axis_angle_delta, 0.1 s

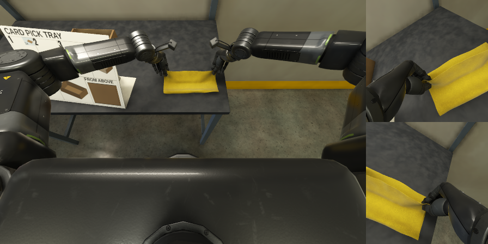R 551 -155 63, -15 21 -97, 99 1 -16, 0, tips 15 42 125, 23 51 126, 3 51 126, -13 47 122, -28 49 110. L 542 85 62, -15 -21 -97, -99 0 15, 0, tips 13 -42 124, 23 -50 126, 4 -51 126, -13 -47 122, -28 -49 109. Base. Head 0 66. Camera 62 0 575, 39 0 -92, 0 -100 0

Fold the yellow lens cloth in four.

right position: 2.1 0.1 -2.2; rotation: 0.01 1.00 0.01 3.4; thumb: 0.2 2.0 -0.8; index: -0.3 -1.2 -0.5; middle: 0.1 -0.5 -0.2; ring: 0.0 0.0 0.0
left position: 2.1 0.1 -2.3; rotation: 0.02 1.00 0.07 3.6; thumb: 0.4 -1.9 -0.7; index: -0.4 1.1 -0.5; middle: 0.1 0.7 -0.4; ring: 0.0 0.0 0.0; little: 0.0 -0.1 0.0
base: 0.0 0.0 0.0
